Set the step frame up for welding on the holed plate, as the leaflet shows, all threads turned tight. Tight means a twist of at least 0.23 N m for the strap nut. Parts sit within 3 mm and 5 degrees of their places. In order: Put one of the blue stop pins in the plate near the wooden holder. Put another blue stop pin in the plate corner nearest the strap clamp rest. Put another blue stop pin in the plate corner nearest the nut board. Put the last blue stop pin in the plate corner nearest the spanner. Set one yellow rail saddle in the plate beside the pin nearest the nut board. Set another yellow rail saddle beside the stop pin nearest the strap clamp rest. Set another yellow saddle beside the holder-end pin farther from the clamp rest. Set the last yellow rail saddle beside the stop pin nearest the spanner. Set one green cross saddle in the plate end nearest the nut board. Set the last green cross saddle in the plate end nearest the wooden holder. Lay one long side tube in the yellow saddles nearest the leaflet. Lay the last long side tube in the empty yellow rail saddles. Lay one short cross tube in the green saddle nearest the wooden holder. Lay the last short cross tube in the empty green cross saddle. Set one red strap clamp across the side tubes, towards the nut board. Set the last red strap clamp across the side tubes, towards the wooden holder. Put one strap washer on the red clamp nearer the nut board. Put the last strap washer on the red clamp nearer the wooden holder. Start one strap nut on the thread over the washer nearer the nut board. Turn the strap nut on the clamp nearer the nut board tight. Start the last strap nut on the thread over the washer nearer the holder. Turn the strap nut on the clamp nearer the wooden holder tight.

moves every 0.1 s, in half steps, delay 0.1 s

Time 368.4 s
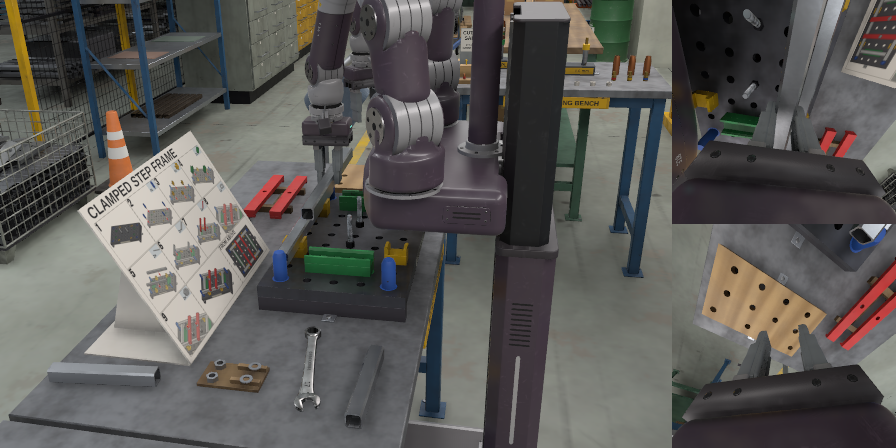C524 R516621673500600500413500451040e536508636 L493630595500600500402500522024e509516560

L501496498
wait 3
L500496497
L499496494
hold
hold
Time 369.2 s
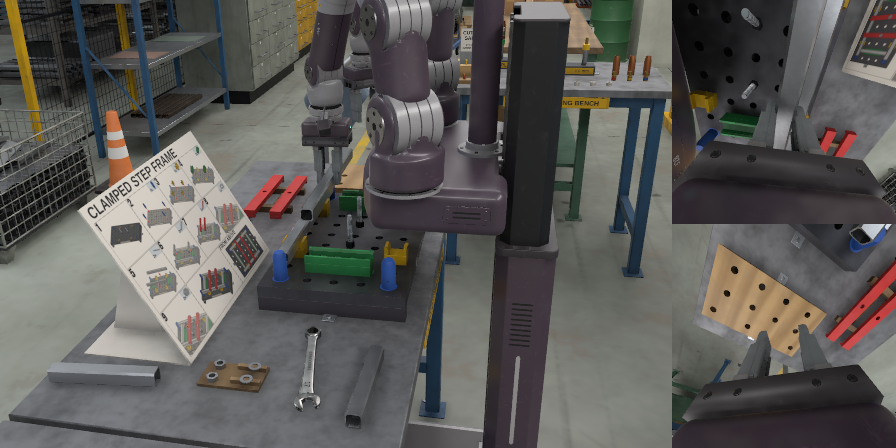C524 R516621673500600500413500451040e536508636 L493630595500600500402500522024e509516560

hold
B497501500
B486504500
B472509500
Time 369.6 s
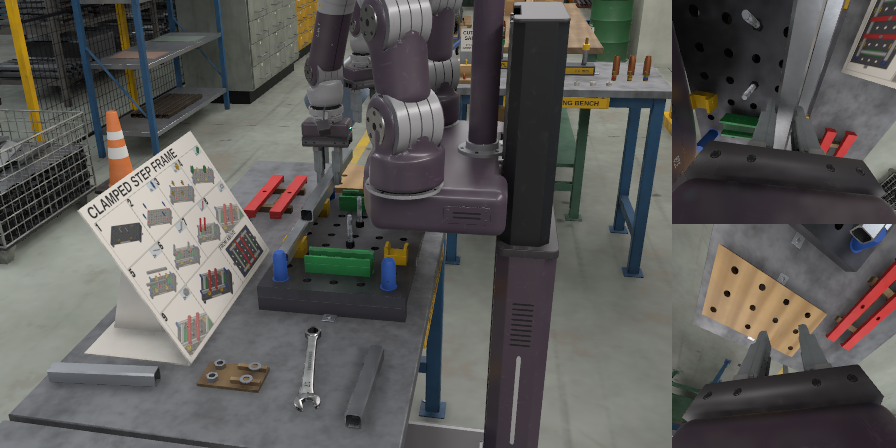C524 R516621672501600500413500451040e537508635 L493631595500600500402500522024e510516559

B460513500
B451516500
B446517500
B447516500
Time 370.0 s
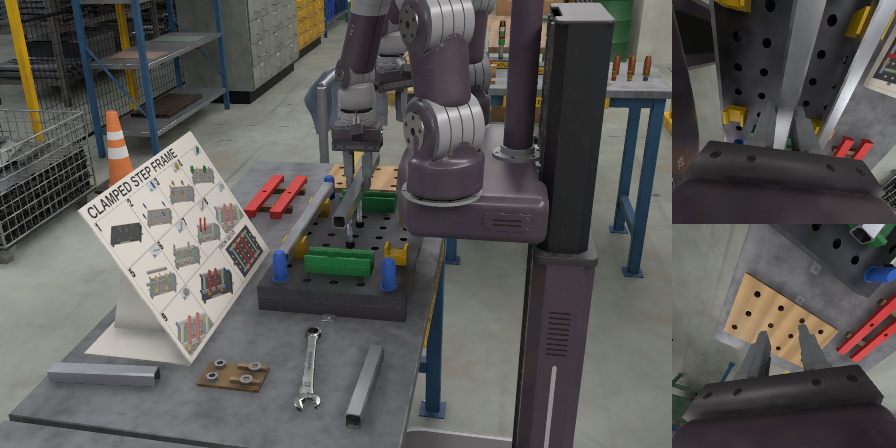C524 R534621662500600500413500451040e552508626 L511630584500600500402500522024e525516550

B451515500
R496502502500500500500 B460513500
B472509500
B486504500
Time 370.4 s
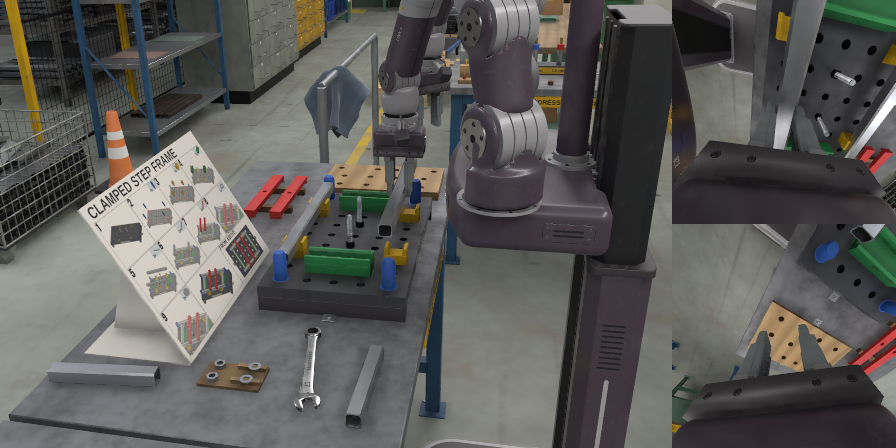C524 R553621652500600500413500451040e570508616 L529630574500600500402500522024e544516540

hold
hold
hold
hold
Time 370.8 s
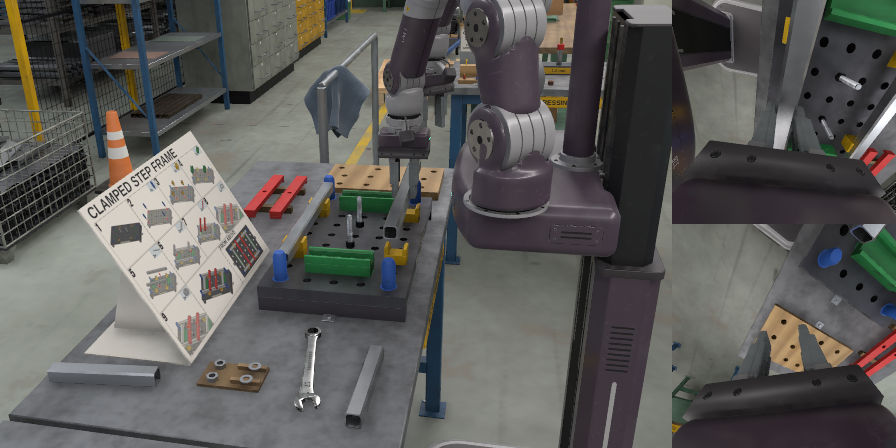C524 R553621651500600500413500451040e574508614 L530631573500600500402500522024e547516538

hold
hold
hold
hold
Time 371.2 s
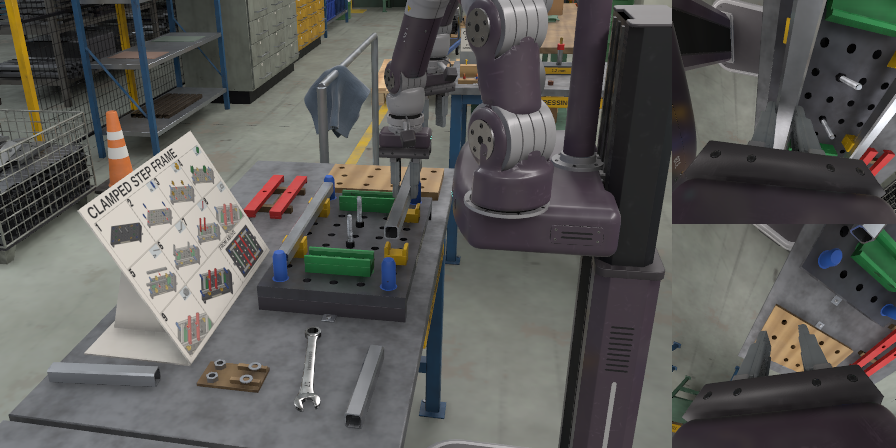C524 R554621651500600500413500451040e574508614 L530630573500600500402500522024e547516538

L496502502
L495510504502498501500
L498518503
L500520500
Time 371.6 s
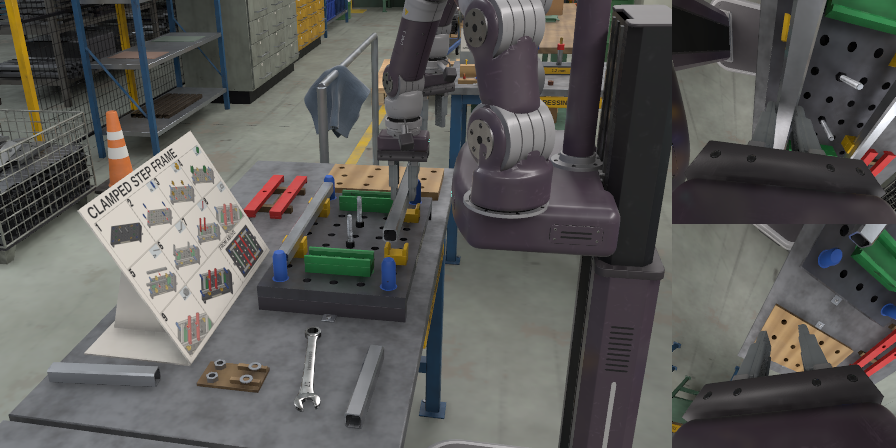C524 R553621651500600500413500451040e574508614 L530633574500600500402500521024e546517539

L501514498
L500506497
hold
hold
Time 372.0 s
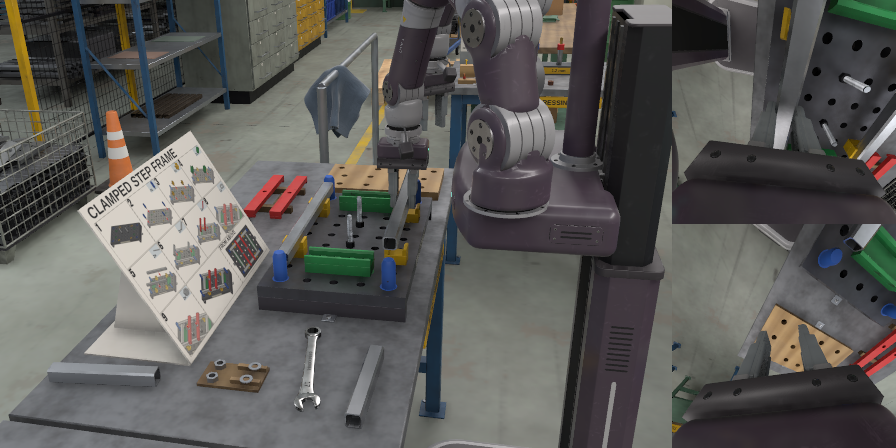C524 R553621651500600500413500451040e574508614 L529636574500600500402500521024e545519542

hold
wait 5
L501502498500502500500
L503510500
L503514500
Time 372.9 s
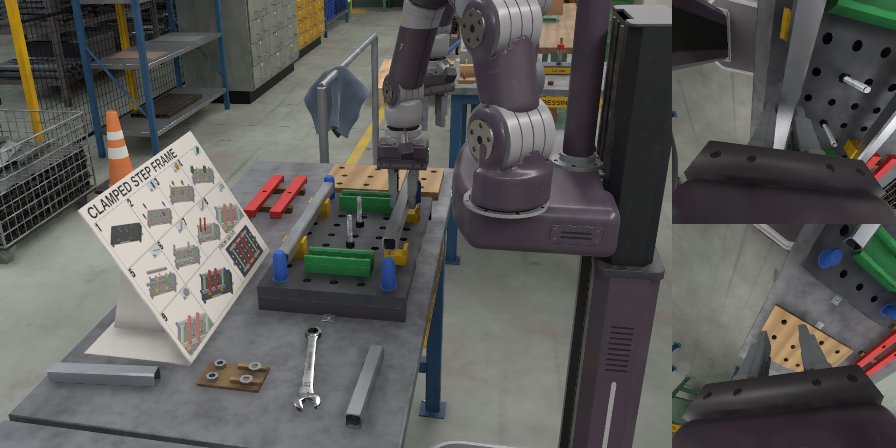C524 R553621651500600500413500451040e574508614 L529637574500600500402500522024e545520542

L501514498
L500514497
L500514497
L501514498
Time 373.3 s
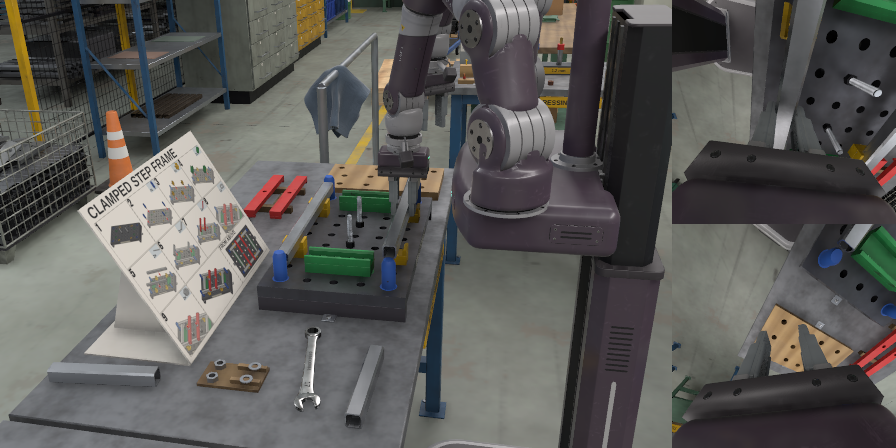C524 R553621651500600500413500451040e574508614 L530641574500600500402500522024e543522545

L501514498
L501516498
L501514498
L500512497
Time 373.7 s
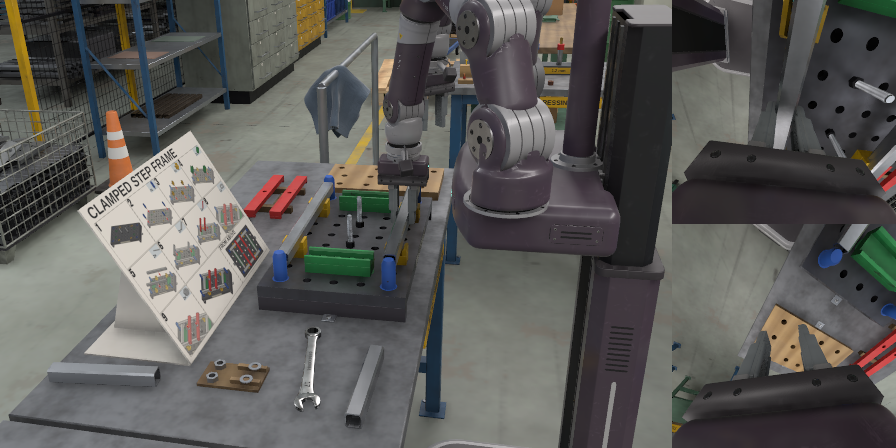C524 R553621651500600500413500451040e574508614 L530645574500600500402500522024e542525547

L501510496
hold
L501500498
hold
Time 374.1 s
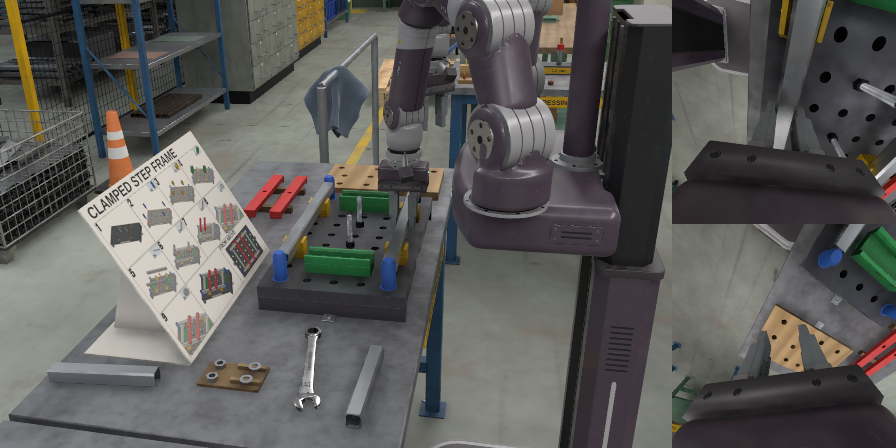C524 R554621651500600500413500451040e574508614 L530648574500600500403500522025e542527549

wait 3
L501496498
hold
hold
L500496497
L500500497500500500516
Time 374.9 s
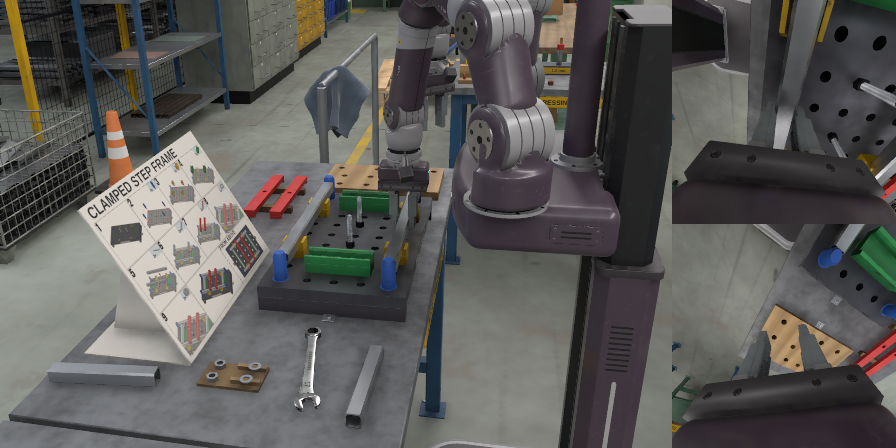C524 R553621651500600500413500451040e574508614 L530648575500600500403500522024e542527549

hold
hold
L501498498
L501494498
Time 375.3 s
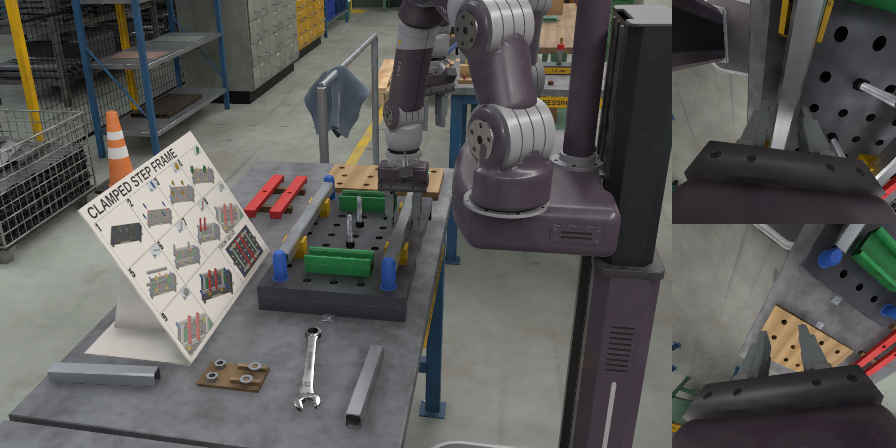C524 R553621651500600500413500451040e574508614 L530648574500600500402500522040e542527549

L500488497
L501474496
L501452498
L496442489500496500500
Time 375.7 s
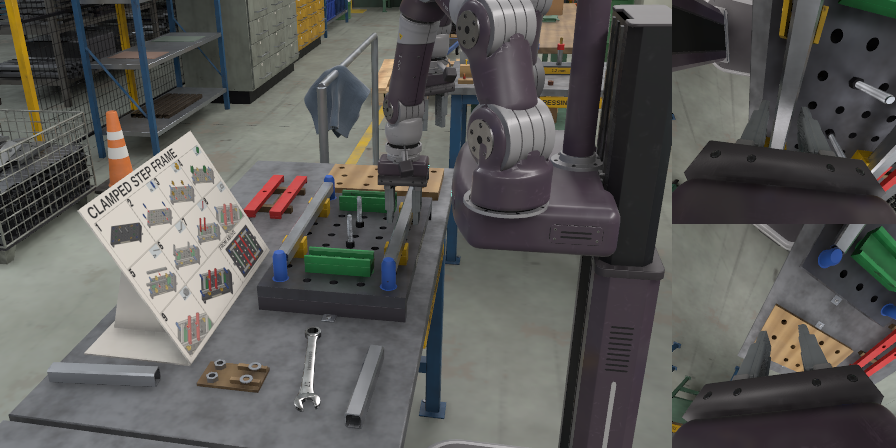C524 R553621651500600500413500451040e574508614 L530643574500600500402500522040e542525547

L482454467498484499500
L469472445498472499503
L460488433500466500500
L458496429500464500500
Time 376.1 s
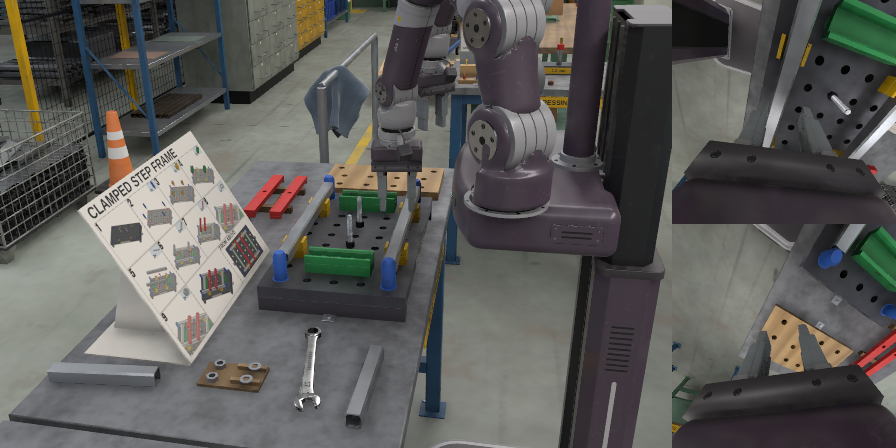C524 R554621651500600500413500451040e574508614 L525635566500600500400500508043e543518538

L458498426497462500500
L459498425497462500503
L458496426499462502500
L458496426499462502500
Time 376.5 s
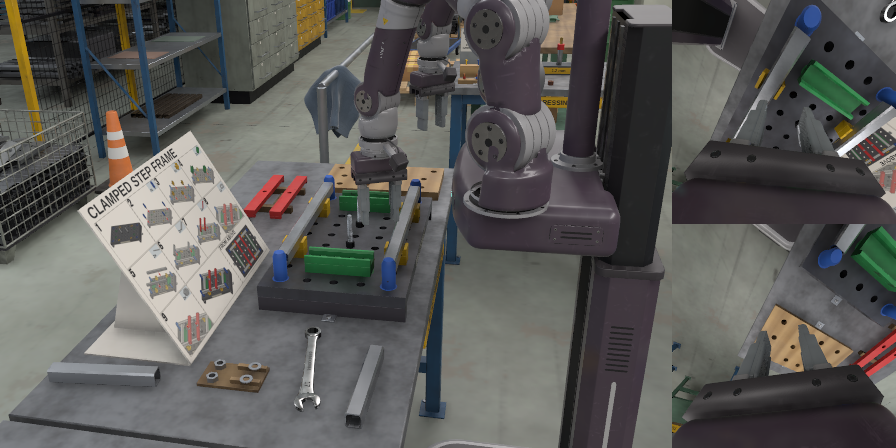C524 R553621651500600500413500451040e574508614 L515634551501600501402501480046e538516529

L458498426499462502500
L458498426497462500503
L456498425497462500500
L456498425499462502500
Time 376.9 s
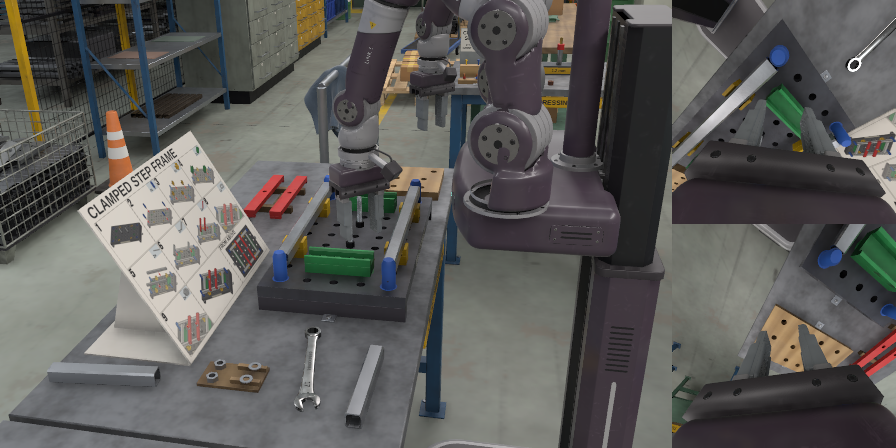C524 R553621651500600500413500451040e574508614 L506634535501600501412501453049e533515520

L458498426499462502500
L458498426497462500503
L458498426497462500500
L456498425497462500500
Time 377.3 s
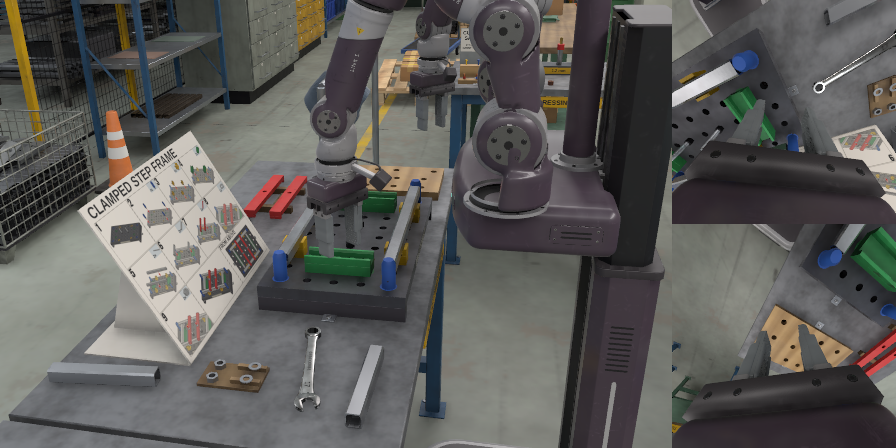C524 R553621651500600500413500451040e574508614 L496633519501600501429501430052e529515512

L458498426499462502500
L458498426499462502503
L458498426497462500500
L455498427497462500500
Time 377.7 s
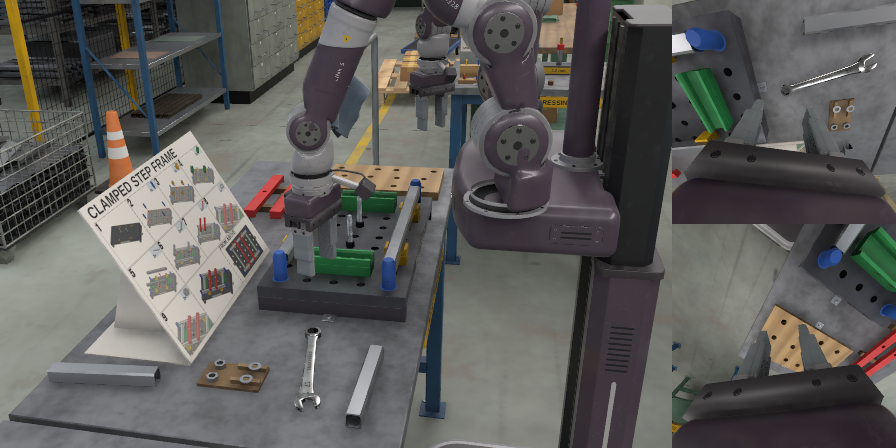C524 R553621651500600500413500451040e574508614 L487633503501600501451501413055e524517504

L456498428497462500500
L461500431497466500500
L465500439499470502500
L471498451499476502503
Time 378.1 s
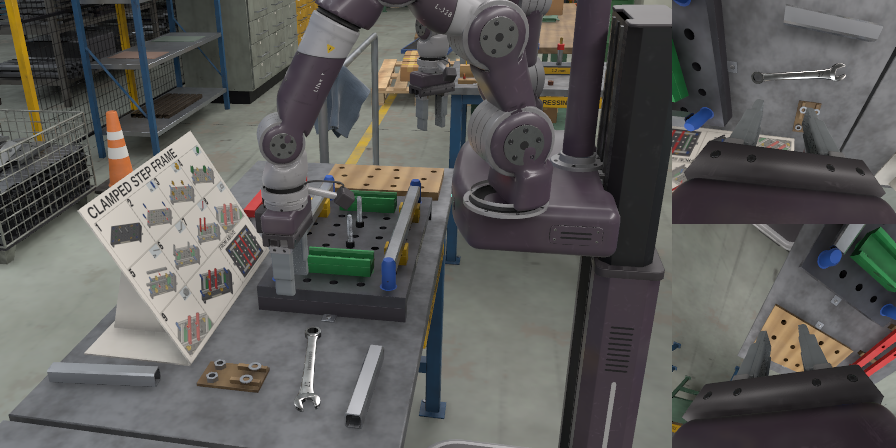C524 R553621651500600500413500451040e574508614 L478633489501600501476501403055e519520496

L482498467497482500500
L488498479497488500500
L494498488
hold
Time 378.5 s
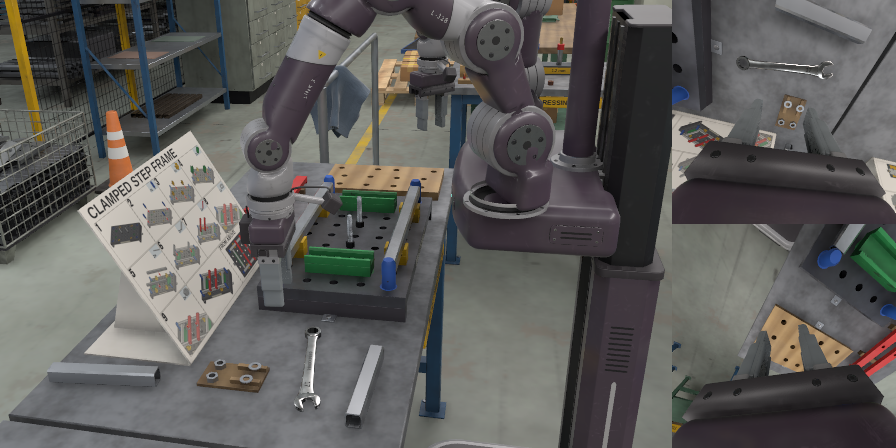C524 R553621651500600500413500451040e574508614 L474633482501600500488500401058e516522492

hold
hold
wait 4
B502501500
B511503500
